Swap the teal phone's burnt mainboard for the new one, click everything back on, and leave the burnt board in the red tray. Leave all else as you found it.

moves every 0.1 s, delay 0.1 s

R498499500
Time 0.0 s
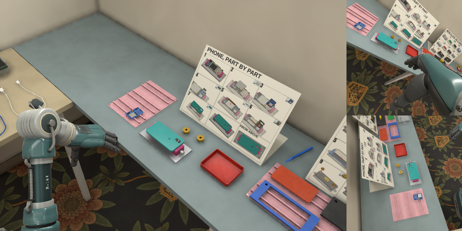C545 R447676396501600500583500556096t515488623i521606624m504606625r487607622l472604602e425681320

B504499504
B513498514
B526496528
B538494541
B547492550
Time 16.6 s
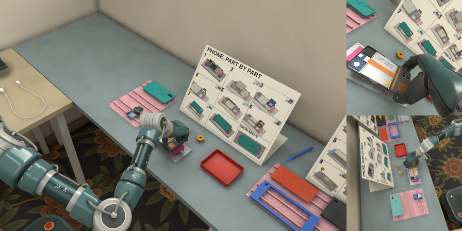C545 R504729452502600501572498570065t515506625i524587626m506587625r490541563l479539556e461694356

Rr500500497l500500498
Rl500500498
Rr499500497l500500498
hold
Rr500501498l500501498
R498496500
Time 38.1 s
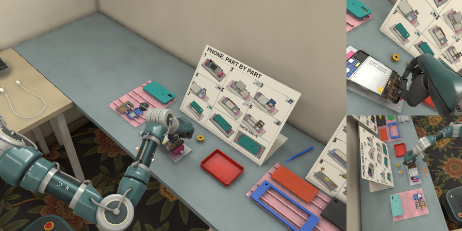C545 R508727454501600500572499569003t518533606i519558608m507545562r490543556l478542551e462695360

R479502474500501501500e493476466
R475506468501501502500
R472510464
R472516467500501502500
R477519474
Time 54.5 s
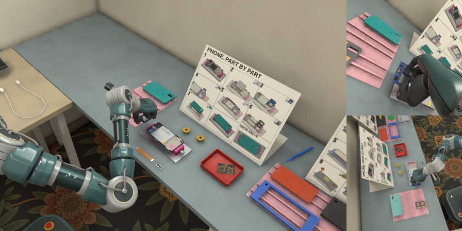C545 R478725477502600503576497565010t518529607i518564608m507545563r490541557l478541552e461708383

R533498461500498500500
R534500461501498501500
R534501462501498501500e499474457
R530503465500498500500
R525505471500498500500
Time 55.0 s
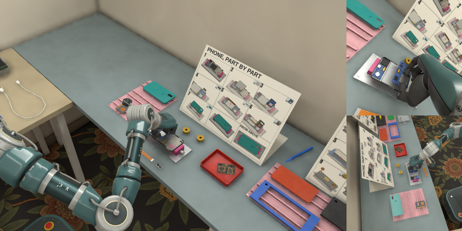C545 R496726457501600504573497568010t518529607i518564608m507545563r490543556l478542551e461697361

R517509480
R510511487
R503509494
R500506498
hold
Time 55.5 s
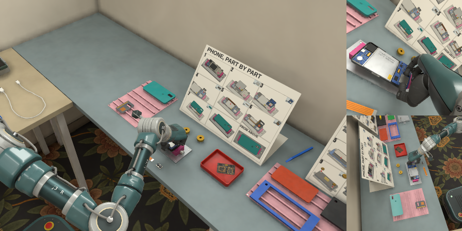C545 R503730449500600504572497570010t518529607i518564608m507545563r490543556l478542551e460692351

hold
hold
R499501500501499502500
R500502500502498504500
R500503500
R499503500
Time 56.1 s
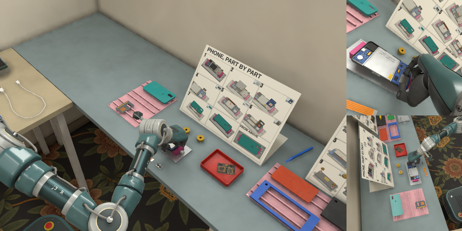C545 R503731449497600505571498571010t518529607i518564608m507545563r490543556l478542551e459692351

R498504500
R498503500
hold
R499502500500500501500
R499501500
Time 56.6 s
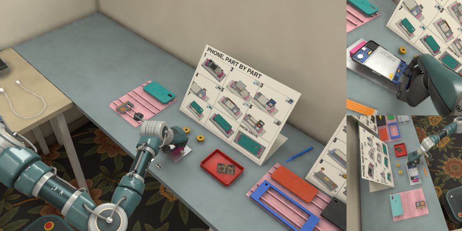C545 R503732449497600505571498571010t518529607i518564608m507545563r490543556l478542551e459692351

R499499500
hold
hold
R499498500
R499496500
hold
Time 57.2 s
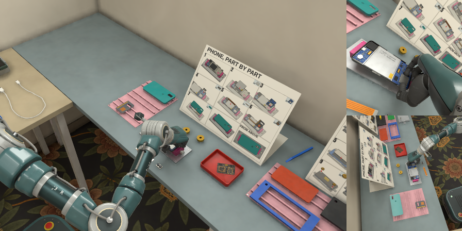C545 R503732449496600505571499571010t518529607i518563608m507545563r490543556l478542551e459692351

R499497500
R498500500
R498502500
R498504500
R499504500
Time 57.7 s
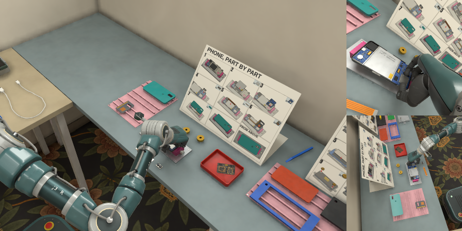C545 R503732449496600505571499571010t518529607i518563608m507545563r490543556l478542551e459692351

R499503500
hold
R499501500
R499499500
hold
hold
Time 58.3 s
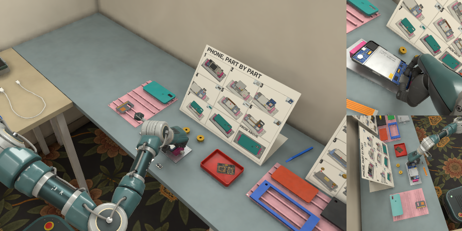C545 R503732449496600505571499571010t518529607i518563608m507545563r490543556l478542551e459692351

Rt500503498i501497499
Rt500500499i500499500
Rt500499500i500501500
Rt500498500i500502500
Rt500498500i500503500
Ri499502500m500499504r500499502l500499501
R497500501498500498500t499500500m500498507r500498506l501498505
R495501502495501496500m500498507r500499504l501497505
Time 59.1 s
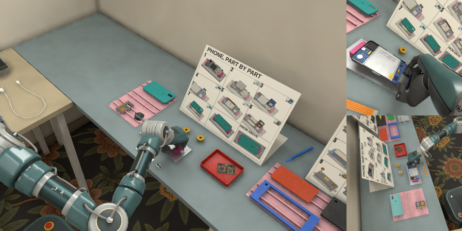C545 R503732449496600505571499571013t518527607i518566608m507544564r490543556l478542551e459692351

R495501502495501496500m500500506l501499505
Rr500500502l500499503
R498499500499500499500i500501500
R498495500r500500502
R498494500r500500502
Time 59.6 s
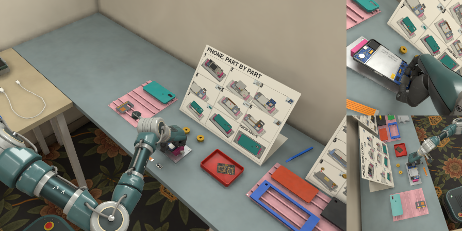C545 R502733450500600500571500570013t517527607i517566607m507543572r490541562l478539558e460693353

R499495500m500500501r500499503l501500501
hold
hold
Rm499500501r500500501l500500501
R498502500
R498506500
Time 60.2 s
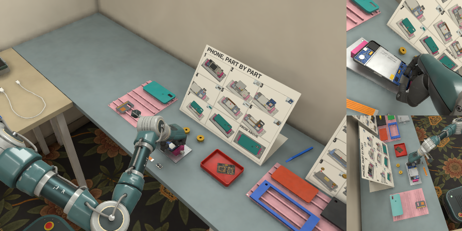C545 R502731450501600500571500570013t517527607i517567608m506543574r490540565l479539559e460693353

R499507500
hold
R499500500i500500501
R499496500
R499495500
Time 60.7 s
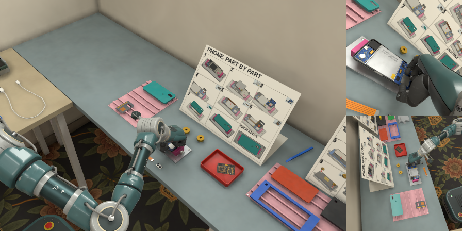C545 R502733450501600500571499570013t517527606i518567607m506543574r490540566l479539560e460694353

R499495500
hold
hold
hold
R497495498t500501499i500499499
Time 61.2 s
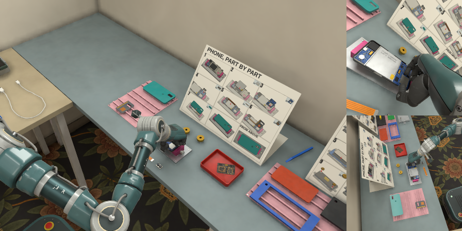C545 R502731450501600500571500570013t517527607i518567608m506543574r490540566l479539560e460693353

R496490495t500504499i500496499m500500499r500500499l500501499
R493487489t500501500i500499500m501500500r500499500l501500500
R489488481t500502499i500498499m500500499r500500499l501500499
R484494472t500500501i500499500m500500501r500500501l500500501
R480501467t501500500i500498500l500500501
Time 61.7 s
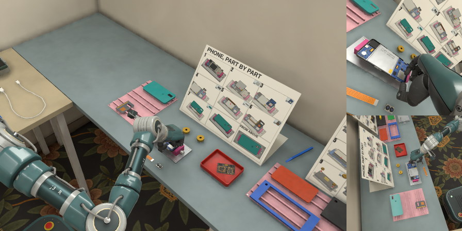C545 R499727444501600500571499570009t517530606i518565607m506543573r490540565l479539559e459688348

R481510470500500501500t501502499i501496499m500500499r500500498l500500499
R484517478t500501500i500500501m500501500r499500500l501500500
R491520487t500500501i500501501r500500501
R495518494r500500501l500500501
R498512498t500499500m500500501
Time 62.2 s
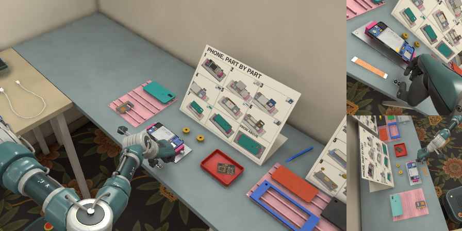C545 R492734432500600500571500570008t518530606i518564608m506544574r490540566l479539560e456665337

R498506499
R499502500
hold
hold
hold
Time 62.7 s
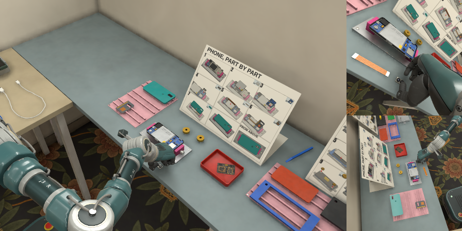C545 R492737432500600500571500570009t518530606i518564608m506544574r490540566l479539560e456666337

R498504500500502500500
R497509499500503500500
R497511499
R498508500
R499504500
R499501500
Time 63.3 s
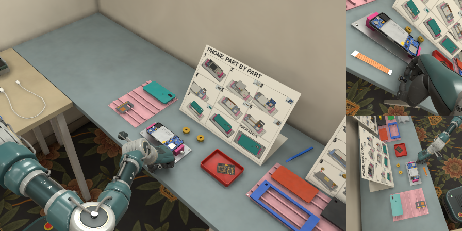C545 R492740432500600500573500568009t518530606i518564608m506544574r490540566l479539560e456669337

hold
hold
Rt500505500i501495499
hold
Ri500495500
Ri500496500
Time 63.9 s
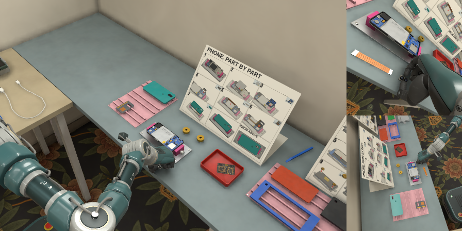C545 R492741432500600500573500568004t518533606i519560607m506544574r490540566l479539560e456669337

Rt500498500i499500500
Rt500500499i500498499m500500499r500500499l500500499
Rt500504498i501495498m500500497r500500497l501500497
Rt500505497i501494497m500500497
Rt500506497i501494497m500500497r500500497l501501497
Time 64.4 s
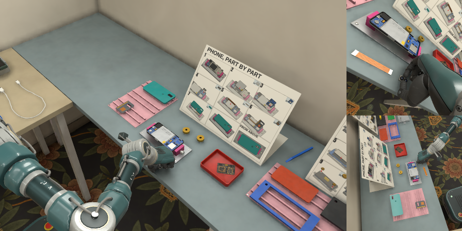C545 R492741432500600500573500568002t518533606i518558608m506544572r490540564l479539558e456669337

Rm500500497r500500497l501500497
Rm500500497r500500497l500500498
Rm500500497r500500497l500500498
Rt501506497m500500497r500501497l500500498
hold
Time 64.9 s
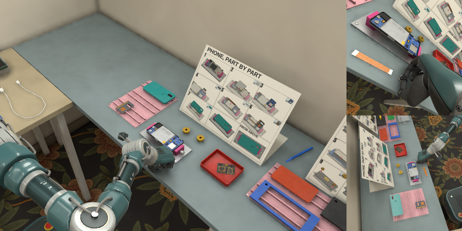C545 R492741432500600500573500568002t517533606i518558608m506544567r490540560l479539554e456669337

Rm500500497r500501498l500501498
R499498500
R499495500
R499488501m500501498r499501499l500501499
R500481502
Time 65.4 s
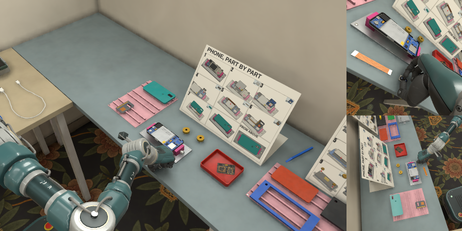C545 R492740432500600500573500568002t518533606i518558608m506544564r490541557l478540552e456668337

R505476508
R512474517t500506497r500502499
R520477526500499501500
R526483534
R527490537500499501500
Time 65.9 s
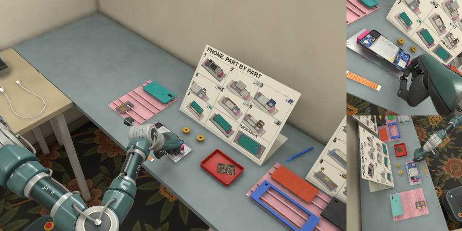C545 R498728439499600500573501569003t518533606i518558608m506545563r490543556l478541551e457678341

R524496535500499501500
R519502527500499500500
R512507518
R506508509500500499500
R502507503
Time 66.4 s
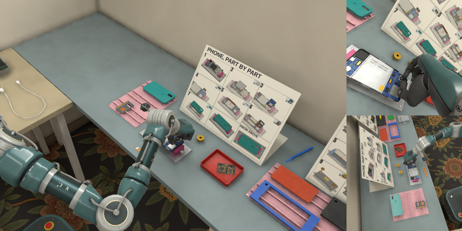C545 R509729454497600500572502570003t518533606i518558608m506545563r490543556l478541551e462696361

R500503501
R499501500500500500500
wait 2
R498501500500499500500
R498503500501498500500
R498504500
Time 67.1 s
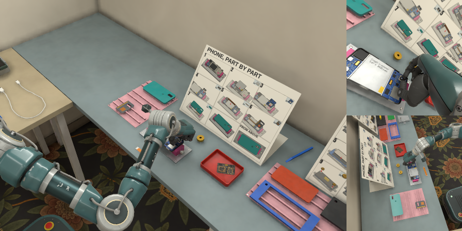C545 R509730454497600500571502570003t518533606i518558608m506545563r490543556l478541551e461698362

R499503500500499500500
R499503500
R499503500
R498503500
R499502500
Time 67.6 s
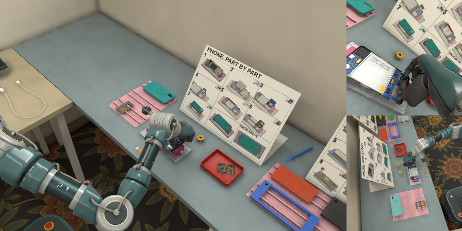C545 R509732454497600500570502572003t518533606i518558608m506545563r490543556l478541551e461698361

R499501500
R499499500
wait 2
Rt500503499i501497499
Rt500500499i500499500
Rt500499500i500501500
Rt500498500i500502500
Rt500497500i500503500
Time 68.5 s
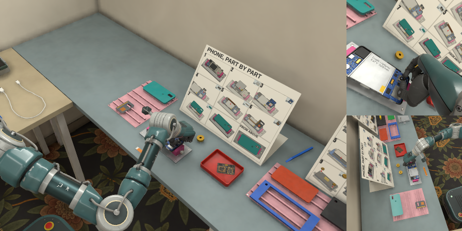C545 R509732454497600500570502571003t518533606i518558608m506545563r490543556l478541551e461698362

Rt500499500i499504500m500499503r500498502l500499501
Rm500499506r500499503l500499503
Rm500500506r500498506l501498504
R499497500m500500506r500499505l501500502
R499495500r500499504l501499503
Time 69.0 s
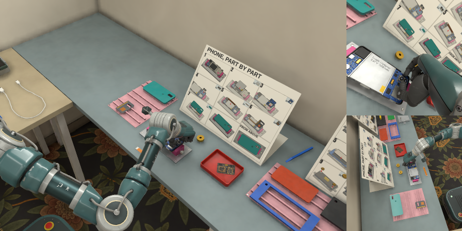C545 R509732454497600500570502571007t518531606i518563608m506544568r490542559l478540554e461698361

R499494500l500500502
R498496500m500500502r500500502l500499502
Rm500500502r500500502l500500502
Rm500500502r500500502
Rl501500502
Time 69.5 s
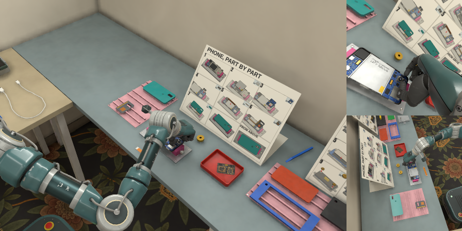C545 R509730454497600500570502571007t518531606i518563608m506543573r490541565l478539558e461698362

R498496500
R498490499
R492487495
R481489488500500499500
R468495480500501498500
R459501474501502498500e490471457
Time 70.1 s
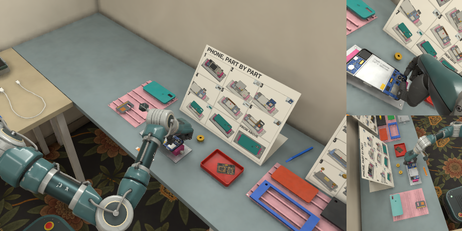C545 R506727452497600500570502571007t518531606i518563608m506543574r490541566l479539559e461695358

R457507473501501498500
R460512475500501498500
R469517482
R481520489500500499500
R490518495
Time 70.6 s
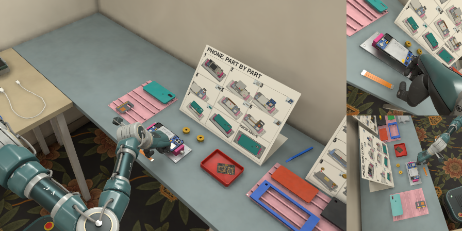C545 R487731440502600501572498570007t518531606i518563608m506543574r490541566l479539559e456679340

R495511498
R498505500
hold
hold
hold
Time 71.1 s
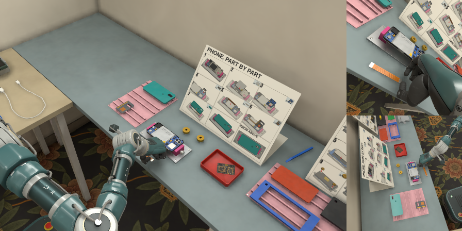C545 R485737439503600501571497570007t518531606i518563608m506543574r490541566l479539559e456678339

R499504500500498500500
R500509499500496500500
R499511499
R499509500
R498505500
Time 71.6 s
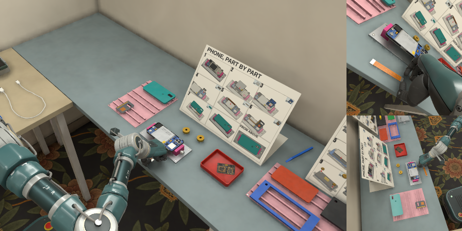C545 R485740439502600501569498572007t518531606i518563608m506543574r490541566l479539559e456679339

hold
hold
hold
Rt500505500i501495500
hold
Ri501495500
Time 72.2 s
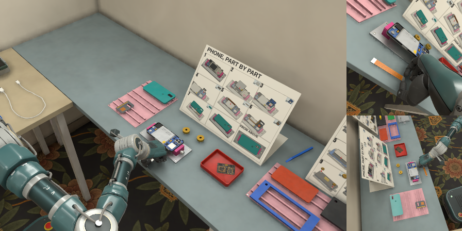C545 R485741439502600501569498572003t518534606i518560608m506543574r490541566l479539559e455679339

Ri500495500
R499500500t500498499i500498499
Rt500501498i501496497m500500498r500500498l500501499
Rt500504496i501495496m500500497r500500497l500500497
Rt500505497m500500497r500500497l501500497
Rt501506498i501494498m500500497r500500497l501501497
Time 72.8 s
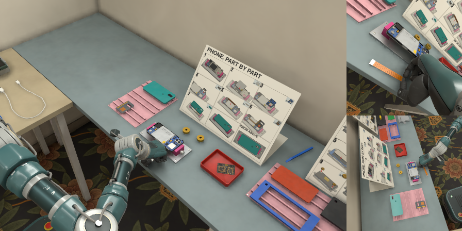C545 R485741439502600501569498572002t518534606i519557608m506543572r490541564l479539558e455679339

Rt500506498m500500497r500500497l501501498
Ri501494497m500500497r500500497l500500498
Rm500500497r500500497l500500498
hold
Rt501506497m500500497r500501497l500501498
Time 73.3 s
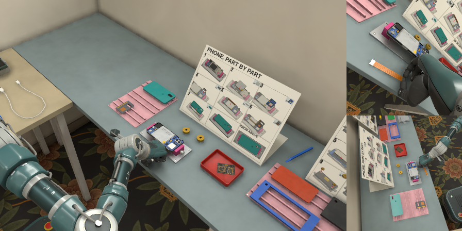C545 R485741439502600501569498572001t517534606i518557608m507544567r490541559l479540554e455679339

hold
hold
R499501500m500501498r499501499l500501499
hold
hold
